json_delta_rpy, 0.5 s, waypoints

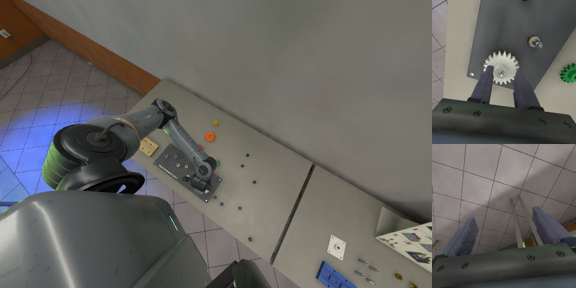R 20 -441 96, 0 0 -100, 0 100 0, 94. L 183 142 74, 1 0 -100, 88 48 0, 36. Base. Head 54 69. Camera 193 45 928, 21 29 -93, 81 -59 0

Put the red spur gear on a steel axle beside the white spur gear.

{"right": {"position": {"x": 0.2, "y": 1.1, "z": -0.5}}, "left": {"position": {"x": 61.0, "y": 164.1, "z": 18.8}, "rotation": {"roll": 0.2, "pitch": 0.4, "yaw": -29.3}}, "base": {"forward": 0.1, "left": 0.2, "turn_left": 0.0}, "head": {"pan": -0.2, "tilt": 0.0}}
